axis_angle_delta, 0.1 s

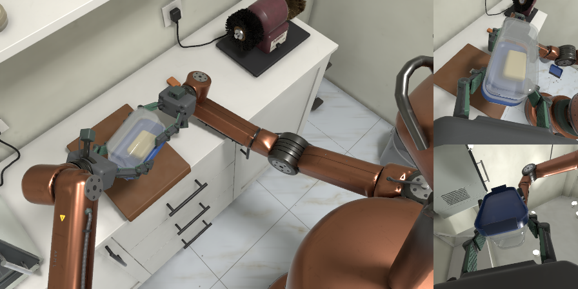R 725 127 1031, -27 90 35, -96 -29 0, 89. L 706 192 1002, 21 -66 -72, -96 -29 -1, 97. Camera 237 305 1809, 37 -32 -87, -68 -73 -2

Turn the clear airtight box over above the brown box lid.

right position: 0.0 0.0 0.1; rotation: -0.67 -0.70 -0.26 0.1; gripper: 7.2
left position: 0.0 0.0 -0.2; rotation: -0.67 -0.72 -0.18 0.1; gripper: 8.2
